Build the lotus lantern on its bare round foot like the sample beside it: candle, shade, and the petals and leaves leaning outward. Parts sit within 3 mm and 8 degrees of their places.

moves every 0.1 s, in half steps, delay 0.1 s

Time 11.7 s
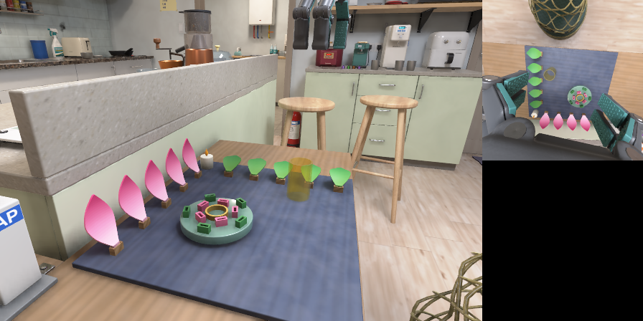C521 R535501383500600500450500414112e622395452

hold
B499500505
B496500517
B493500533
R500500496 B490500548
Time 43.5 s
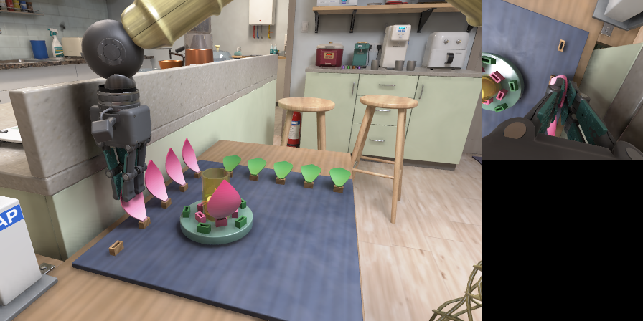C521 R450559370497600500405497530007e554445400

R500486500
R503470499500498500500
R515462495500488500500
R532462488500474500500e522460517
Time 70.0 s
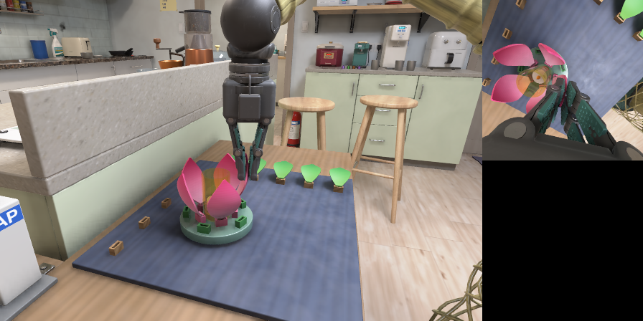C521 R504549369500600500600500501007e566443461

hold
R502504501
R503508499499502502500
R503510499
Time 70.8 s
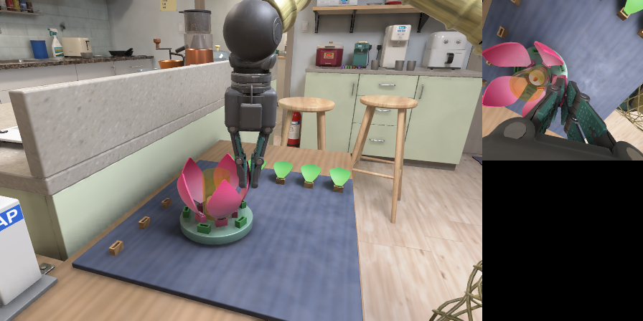C521 R504553369499600500600501500007e565445461

R500504500e497504501
hold
hold
hold
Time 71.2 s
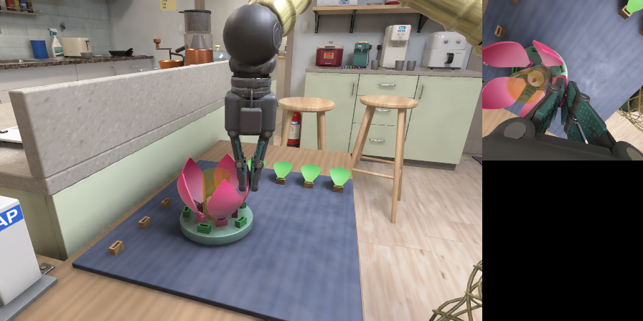C521 R504553369499600500600501500007e564445461

R500500500500500500520
hold
hold
hold
R500496500
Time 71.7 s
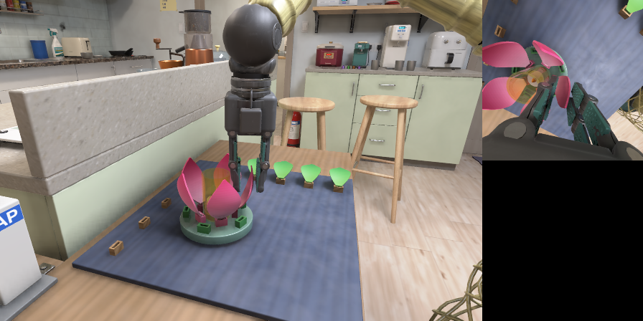C521 R504554370499600500600501500027e564445461

R500478500
R500456500500504500500
R503436511500520500500
R507432527500540500500e537458519
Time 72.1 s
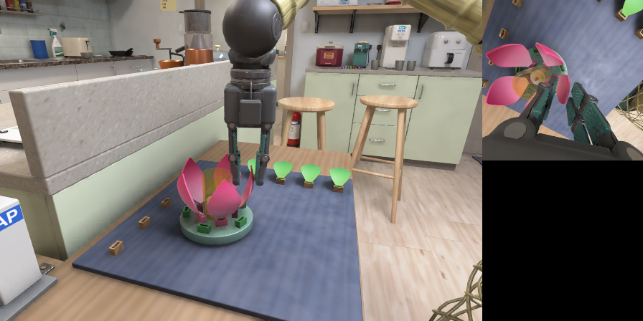C521 R504547370499600500600501497027e568440462

R514452552498566499500e546458528
R518480570498588499500e550456529
R518504573501598498500e545460521
R518514565501598498500e538462510
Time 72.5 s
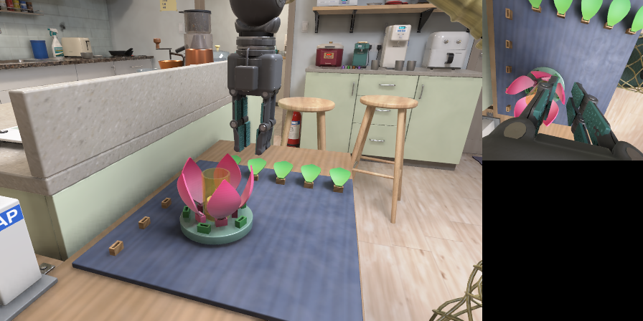C521 R507539382499600499584501445027e578431468

R514520561501600498500e533464503
R509520561500600500500e529464494
R504520558500598500500e524466486
R502520554501598498500e520468481
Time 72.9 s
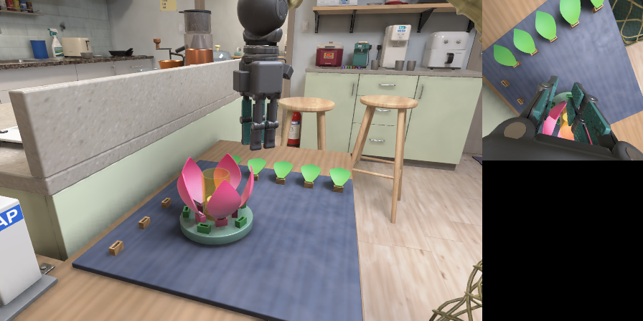C521 R510543396499600500524500403027e585423468

R499520555501600498500e516470477
R494520554502600501500e511472472
R489520556502600501500
R484520556500600500528
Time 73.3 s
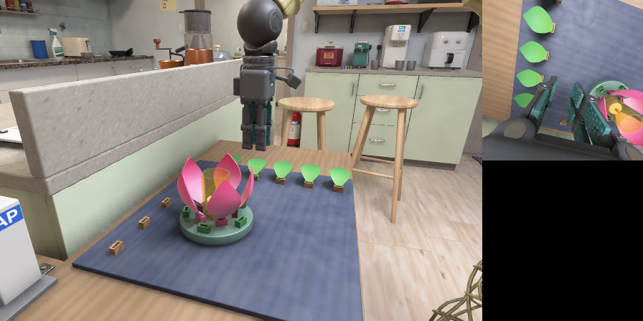C521 R509548408500600500451500413027e588417462

R480520555500600500500e497482461
R476522558500598500500e491490463
R473526560500598500500e485496462
R470526561502594501500e481502461
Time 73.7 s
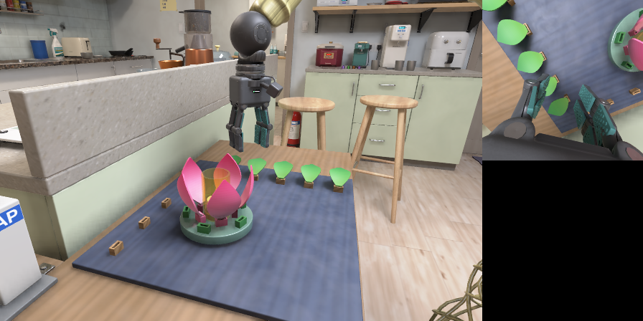C521 R504553421500600499405500470055e586415454

R469526558502582501500
R472526553500564500500
R479526541500538500500
R486526529502516501500
